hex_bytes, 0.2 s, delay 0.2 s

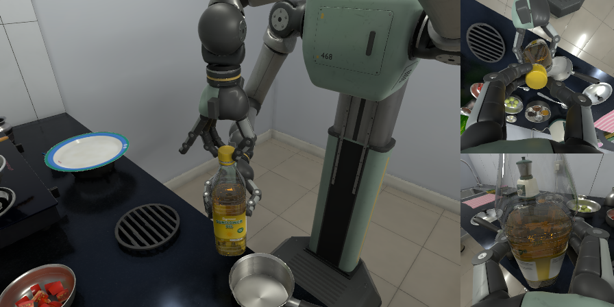R -6 461 528, -15 20 -97, -99 1 15, 68, tips 0 -43 144, 23 42 146, 0 43 146, -23 43 147. L -11 310 523, 1 100 4, 92 1 -40, 27, tips 0 21 143, 23 -16 146, 0 -24 146, -23 -87 141. Camera 625, -1 51 86, 100 1 0

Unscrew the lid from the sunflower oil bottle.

8008008008008008009358008008008008008008008008008008008008028157F680B7EF317E74800800800800800800800800800800800800
